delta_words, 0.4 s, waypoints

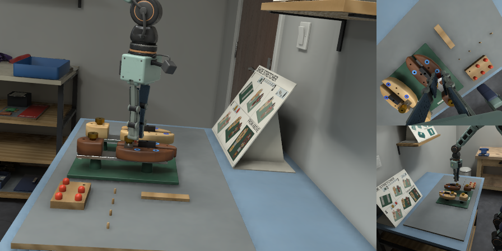R -96 289 1024, -1 100 -1, -36 -1 -93, 14. Base. Camera 1229, 3 25 97, 99 -10 0

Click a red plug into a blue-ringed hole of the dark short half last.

R right 5 down 13 away 4 ccw 1 close 14 B500500500
